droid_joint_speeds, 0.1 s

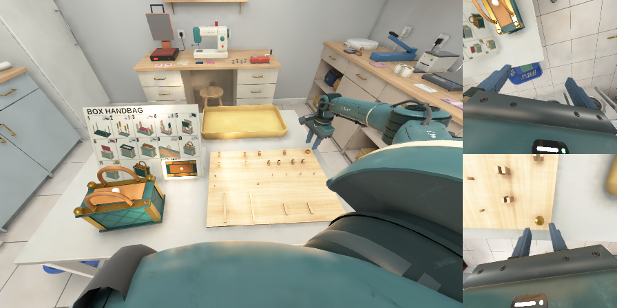R joints 59 70 -76 49 -88 72 -100, 415 -638 65, -1 0 -100, 98 -20 -1, 36. L joints 131 55 -114 80 -69 104 -119, 475 377 426, 0 0 -100, -61 79 0, 110. Torso joints 475. Base. Head -29 46. Camera 100 -39 584, 61 -34 -72, -49 -87 0

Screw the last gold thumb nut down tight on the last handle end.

[-0.04, -0.04, 0.00, -0.06, 0.01, -0.04, -0.02, 0.68, 0.00, 0.00, 0.00, 0.00, 0.00, 0.00, 0.00, 0.00, 0.000, 0.000, 0.000, 0.00, 0.00, 0.00]
